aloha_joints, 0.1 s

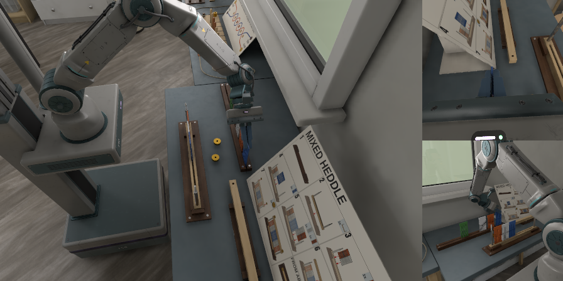R joints -2 46 -8 94 -56 56 -52, 608 -204 115, -3 -76 -65, -100 4 0, 3. Torso joints 430. Camera 409 -678 790, 10 60 -79, 98 -18 -1
[-0.031, 0.795, -0.135, 1.636, -0.986, 0.979, -0.908, 0.03, 0.430]

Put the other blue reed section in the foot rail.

[-0.033, 0.728, -0.138, 1.689, -0.987, 0.983, -0.920, 0.00, 0.430]
